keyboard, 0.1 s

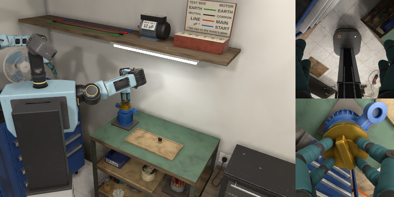R -124 850 1580, 1 100 0, 22 0 -98, 33, tips 19 -25 131, 19 25 131, -19 25 131, -19 -25 131. L -632 622 1480, 0 100 0, 97 0 24, 112, tips 19 66 131, 19 -66 131, -19 -66 131, -19 66 131. Base. Camera 1038, 2 46 89, 100 -4 0

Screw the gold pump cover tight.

R> x6 thumb 0 4 0 index 0 -4 0 middle 0 -5 0 ring 0 5 0
